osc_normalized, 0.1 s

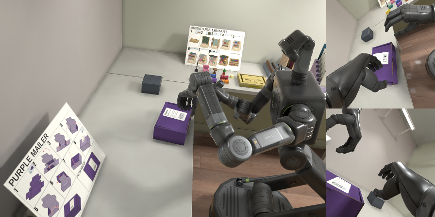R 457 -49 943, 91 -11 -40, 40 0 91, 43, tips 15 18 125, 21 76 125, 4 76 125, -13 76 122, -27 78 109. L 500 139 961, -5 9 -99, -44 89 10, 43, tips 15 -18 124, 21 -76 125, 4 -76 125, -12 -76 122, -27 -78 109. Base. Camera 463 1190 1658, 13 -82 -56, -97 -21 9

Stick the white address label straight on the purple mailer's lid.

done
